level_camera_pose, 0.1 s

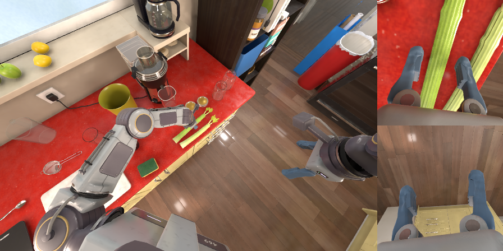R 263 328 40, -1 100 9, 60 -7 79, 72. L 21 728 294, 20 96 19, 68 0 -73, 44. Base. Camera 759, 0 93 36, 100 0 0
R566582260499600509560493579072 L505682324520596519568500427044 B500500500

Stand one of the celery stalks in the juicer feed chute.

L506686324520596519569501427038
